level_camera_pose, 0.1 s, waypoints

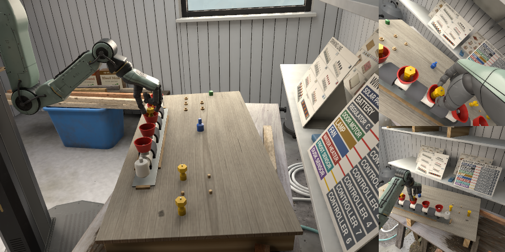R -172 412 1004, 0 100 0, 100 0 2, 15, tips 15 31 149, 27 77 151, 8 54 84, -14 50 74. Base. Camera 1264, -3 44 90, 100 7 0
R457603501500600500600500502015t500500500i500500500m500500500r500500500 B500500500

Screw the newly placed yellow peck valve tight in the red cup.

R457603501500600500600500503005t487508499i512492499m500500499r500500499
